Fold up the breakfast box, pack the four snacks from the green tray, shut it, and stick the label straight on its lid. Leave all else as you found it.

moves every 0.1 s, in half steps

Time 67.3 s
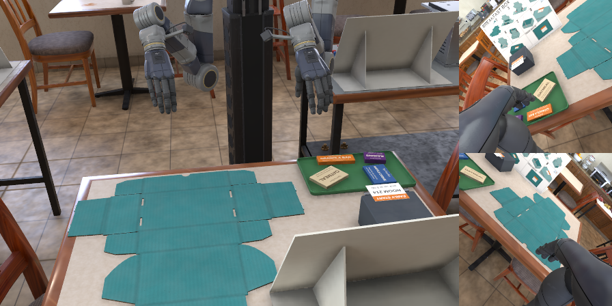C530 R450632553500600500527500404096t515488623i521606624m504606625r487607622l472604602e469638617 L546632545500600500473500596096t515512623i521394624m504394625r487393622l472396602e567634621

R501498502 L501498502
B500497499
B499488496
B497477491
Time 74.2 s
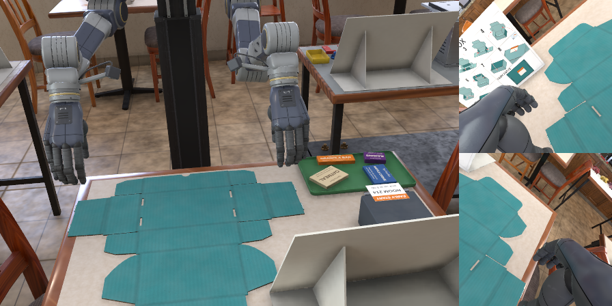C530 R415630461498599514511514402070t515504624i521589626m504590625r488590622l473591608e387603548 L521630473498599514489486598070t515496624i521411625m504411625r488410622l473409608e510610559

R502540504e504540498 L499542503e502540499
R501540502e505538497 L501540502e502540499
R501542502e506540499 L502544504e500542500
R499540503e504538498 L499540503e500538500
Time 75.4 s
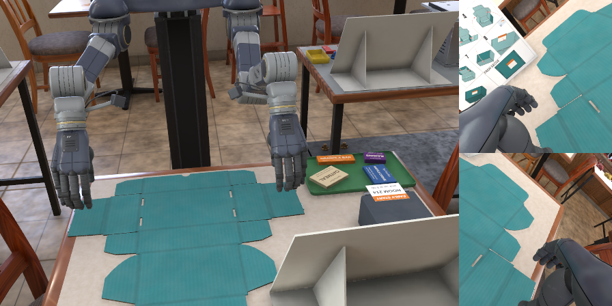C530 R416644461498599514511514402070t515504624i521589626m504590625r488590622l473591608e387620547 L520644473498599514489486598070t515496624i521411625m504411625r488410622l473409608e510626559

R499512503 L501512502
R499542503 L499542503
R498568501 L499568503
R499578498 L500578500
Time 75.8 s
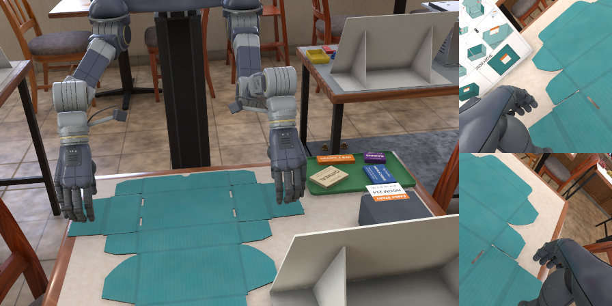C530 R415653461499599514511514402070t515504624i521589626m504590625r488590622l473591608e387624549 L520653473498599514489486598070t515496624i521411625m504411625r488410622l473409608e510631561

R498572501 L500572500
R500558504500498500500 L500558504
R498540517 L498540517
R494518544 L493518542
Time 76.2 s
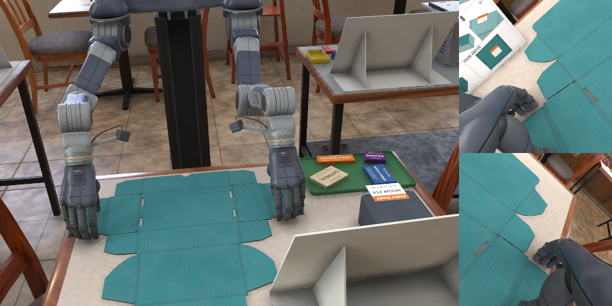C530 R415665462499599514511514402070t515504624i521589626m504590625r488590622l473591608e386631552 L520665473498599513489487599070t515496624i521411625m504410625r488410622l473409608e509638564

R490508567 L490512567
R490508574503502501500e465548537 L491512573
R491508575e468542538 L492510575504502500500m500503501
R491508575i500498500 L492510575
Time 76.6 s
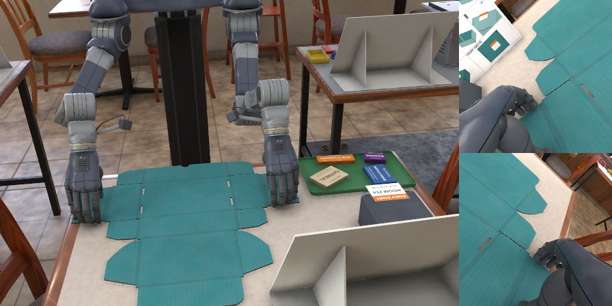C530 R413665478499599512511512401072t515504624i521591625m504591625r488590622l473591608e379642560 L518665489499599511490489599071t515496624i521410625m504409625r488410622l473409608e507650573

R491508575m500498500 L491510575
R491508575i500497500 L490510574m500504501
R491508575i500497500 L491510573
R491508575505502502500i500496500m500498501 L491510573i500502501m500505501
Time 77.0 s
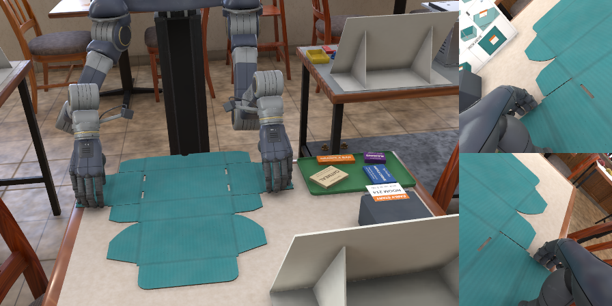C530 R411665493499599511510511401071t515504624i521591625m504590625r488590622l473591608e375651569 L517665504499599511490489599071t515496624i521410625m504409625r488410622l473409608e506659581

R492506570 L494510569
R494506556i500496500m500498501 L496510556
R496508539 L497510540i500502500m500504500
R498508522 L498510522507502501500i500503500
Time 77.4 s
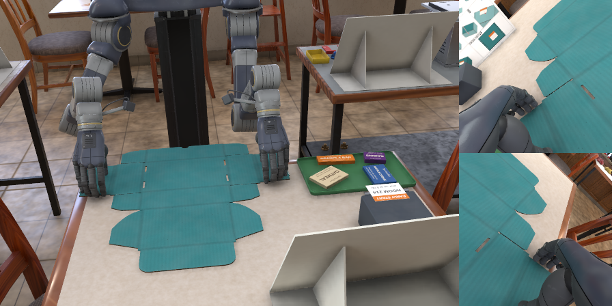C530 R410665503499599511510511401070t515504624i521588625m504591625r488590622l473591608e374656576 L516665513499599511490489599070t515496624i521409626m504411625r488410622l473409608e505664588

Rm500496500
Ri500500501m500496501 Li500505500
Li500506500
R501496506504500500500t500505500i500494500m500492500r500494500l500495501e493492492 L500500504505500502500t500507500i500499501m500493501r500493500l499494498
R505472504504500498500i500496500m500489500r500490500l500495501e491480480 L500472500t500515499i500491500m500482500r500485500l500492496
